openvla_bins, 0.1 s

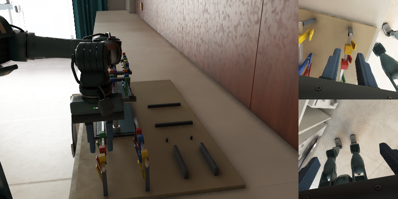R -359 91 387, 2 93 37, -58 31 -75, 110. L -111 107 673, 2 92 38, -99 7 -13, 29. Base. Camera 481, -2 -93 -37

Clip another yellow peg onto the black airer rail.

128 128 128 128 128 128 255 128 132 129 128 128 128 66 128 128 128
